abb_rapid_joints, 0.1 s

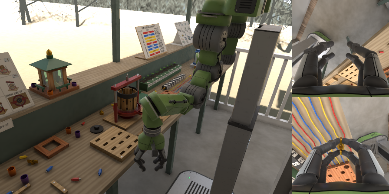R joints 56 7 47 32 148 103 -65, 353 -596 92, 1 -1 -100, -92 38 -1, 1, tips 19 -6 147, 18 10 146, -18 9 146, -18 -7 146. L joints 85 -22 69 63 124 143 -103, 112 579 214, 0 0 -100, 78 62 0, 32, tips 18 24 146, 18 -24 146, -18 -24 146, -18 24 146. Torso joints 812. Base. Camera -174 1090 785, 47 -76 -44, -84 -55 5
T_ROB_R: MoveAbsJ [55.7,6.8,47.1,32.2,148.0,102.9,-65.3], vmax, fine, tool0;
T_ROB_R: g_MoveTo 0.7;
T_ROB_R: Set_thumb [18.7,-6.4,146.5];
T_ROB_R: Set_index [18.4,10.4,146.2];
T_ROB_R: Set_middle [-18.4,9.4,145.8];
T_ROB_R: Set_ring [-18.4,-7.5,146.1];
T_ROB_L: MoveAbsJ [85.3,-21.7,68.8,63.0,123.8,142.9,-103.1], vmax, fine, tool0;
T_ROB_L: g_MoveTo 31.6;
T_ROB_L: Set_thumb [18.3,23.8,146.3];
T_ROB_L: Set_index [18.4,-23.8,146.4];
T_ROB_L: Set_middle [-18.4,-23.6,146.4];
T_ROB_L: Set_ring [-18.4,23.9,146.4];
Set_torso [811.7];
Set_base [0.0,0.0,0.0];

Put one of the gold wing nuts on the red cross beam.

T_ROB_R: MoveAbsJ [53.2,-0.2,58.6,34.8,142.8,114.0,-74.2], vmax, fine, tool0;
T_ROB_R: g_MoveTo 0.0;
T_ROB_R: Set_thumb [18.7,4.3,141.7];
T_ROB_R: Set_index [18.4,-5.1,139.6];
T_ROB_R: Set_middle [-18.4,-5.9,139.1];
T_ROB_R: Set_ring [-18.4,7.9,139.4];
T_ROB_L: MoveAbsJ [85.3,-21.7,68.8,63.0,123.8,143.0,-103.1], vmax, fine, tool0;
T_ROB_L: g_MoveTo 31.8;
T_ROB_L: Set_thumb [18.3,23.7,146.3];
T_ROB_L: Set_index [18.4,-23.7,146.5];
T_ROB_L: Set_middle [-18.4,-23.1,146.3];
T_ROB_L: Set_ring [-18.4,23.4,146.3];
Set_base [-0.1,-0.1,0.0];
